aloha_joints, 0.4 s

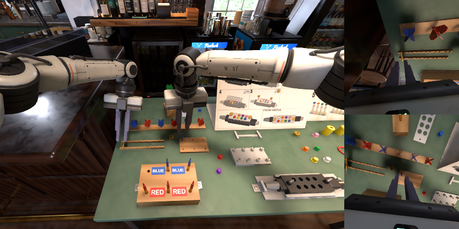R joints 98 12 -103 77 -79 81 -126, 508 -33 939, 0 0 -100, 15 -99 0, 20. L joints 96 12 -127 48 128 -100 33, 482 203 905, -51 12 -85, 5 -98 -17, 17. Torso joints 377. Base. Camera 152 2 1350, 72 1 -69, 2 -100 0
[1.683, 0.213, -2.216, 0.846, 2.230, -1.738, 0.581, 0.13, 1.715, 0.211, -1.800, 1.337, -1.386, 1.418, -2.192, 0.16, 0.377, 0.000, 0.000, 0.000]

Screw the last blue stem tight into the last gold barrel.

[1.662, 0.211, -2.215, 0.835, 2.220, -1.726, 0.575, 0.13, 1.674, 0.207, -1.820, 1.334, -1.416, 1.380, -2.189, 0.16, 0.377, 0.000, 0.000, 0.000]
